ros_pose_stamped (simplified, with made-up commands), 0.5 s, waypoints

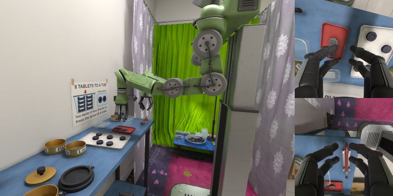R 458 -152 93, 0 0 -100, -100 -7 0, 22, tips 18 -19 147, 18 19 147, -18 19 147, -18 -19 147. L 514 162 92, 0 -1 -100, -17 99 -1, 25, tips 18 21 146, 18 -20 147, -18 -20 147, -18 20 147. Base. Camera 155 894 338, 27 -95 -15, -96 -27 3
right_pose: {position: {x: 0.4582, y: -0.1520, z: 0.0933}, orientation: {x: 0.731, y: -0.682, z: 0.000, w: 0.002}}
right_gripper: {position: 0.0223}
right_thumb: {thumb_x: 0.0184, thumb_y: -0.0190, thumb_z: 0.1465}
right_index: {index_x: 0.0184, index_y: 0.0193, index_z: 0.1466}
right_middle: {middle_x: -0.0184, middle_y: 0.0193, middle_z: 0.1466}
right_ring: {ring_x: -0.0184, ring_y: -0.0193, ring_z: 0.1466}
left_pose: {position: {x: 0.5145, y: 0.1618, z: 0.0916}, orientation: {x: -0.085, y: 0.996, z: -0.003, w: 0.001}}
left_gripper: {position: 0.0250}
left_thumb: {thumb_x: 0.0184, thumb_y: 0.0205, thumb_z: 0.1464}
left_index: {index_x: 0.0184, index_y: -0.0205, index_z: 0.1467}
left_middle: {middle_x: -0.0184, middle_y: -0.0205, middle_z: 0.1467}
left_ring: {ring_x: -0.0184, ring_y: 0.0204, ring_z: 0.1467}
base: {forward: 0.0000, left: 0.0000, turn_left: 0.000}

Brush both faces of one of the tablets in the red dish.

right_pose: {position: {x: 0.4456, y: -0.0875, z: 0.0843}, orientation: {x: 0.731, y: -0.682, z: -0.002, w: 0.001}}
right_gripper: {position: 0.0225}
right_thumb: {thumb_x: 0.0184, thumb_y: -0.0191, thumb_z: 0.1465}
right_index: {index_x: 0.0184, index_y: 0.0196, index_z: 0.1467}
right_middle: {middle_x: -0.0184, middle_y: 0.0196, middle_z: 0.1467}
right_ring: {ring_x: -0.0184, ring_y: -0.0196, ring_z: 0.1467}
left_pose: {position: {x: 0.5123, y: 0.1190, z: 0.0696}, orientation: {x: -0.089, y: 0.996, z: -0.002, w: 0.000}}
left_thumb: {thumb_x: 0.0184, thumb_y: 0.0207, thumb_z: 0.1463}
left_index: {index_x: 0.0184, index_y: -0.0206, index_z: 0.1468}
left_middle: {middle_x: -0.0184, middle_y: -0.0206, middle_z: 0.1468}
left_ring: {ring_x: -0.0184, ring_y: 0.0206, ring_z: 0.1468}
base: {forward: 0.0000, left: -0.0002, turn_left: 0.000}
